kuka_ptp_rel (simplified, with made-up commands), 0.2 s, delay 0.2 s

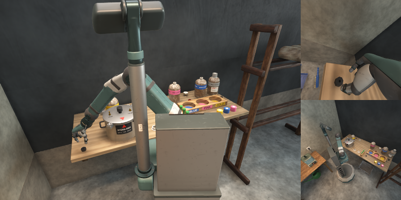R joints -74 33 104 6 0, 214 578 77, 0 0 -100, 28 96 0, 27, tips 15 17 125, 15 76 126, 6 43 74. Torso joints 570. Base. Camera -577 114 762, 89 3 -46, 2 -100 -4

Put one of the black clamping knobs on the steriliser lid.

PTP_REL {A1 0.01, A2 2.09, A3 0.30, A4 -2.61, A5 0.08}
SET_thumb({thumb_x 0.1, thumb_y 1.2, thumb_z 0.0})
SET_index({index_x 0.0, index_y -1.1, index_z 0.0})
